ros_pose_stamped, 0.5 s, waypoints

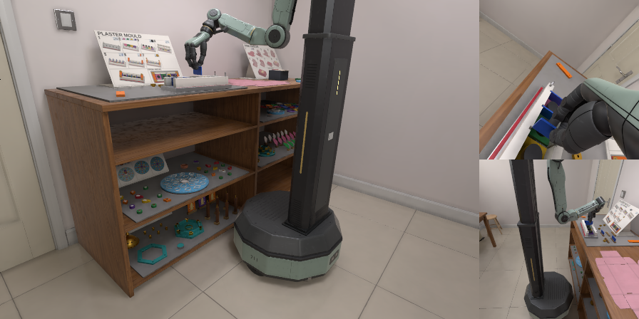R 439 250 1000, 1 4 -100, 8 100 4, 0, tips 20 47 148, 31 65 150, 8 65 150, -13 52 68. Base. Camera -679 1173 1045, 62 -70 -35, -74 -67 2
pose: {position: {x: 0.4385, y: 0.2505, z: 0.9997}, orientation: {x: 0.040, y: 0.999, z: 0.018, w: 0.002}}
gripper: {position: 0.0000}
thumb: {thumb_x: 0.0195, thumb_y: 0.0467, thumb_z: 0.1483}
index: {index_x: 0.0305, index_y: 0.0653, index_z: 0.1499}
middle: {middle_x: 0.0078, middle_y: 0.0653, middle_z: 0.1497}
ring: {ring_x: -0.0135, ring_y: 0.0521, ring_z: 0.0675}
base: {forward: 0.0000, left: 0.0000, turn_left: 0.000}

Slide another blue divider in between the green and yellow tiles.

pose: {position: {x: 0.4386, y: 0.2516, z: 0.9911}, orientation: {x: 0.036, y: 0.999, z: 0.031, w: 0.001}}
thumb: {thumb_x: 0.0207, thumb_y: 0.0559, thumb_z: 0.1454}
index: {index_x: 0.0300, index_y: 0.0602, index_z: 0.1482}
middle: {middle_x: 0.0075, middle_y: 0.0607, middle_z: 0.1477}
ring: {ring_x: -0.0135, ring_y: 0.0522, ring_z: 0.0676}
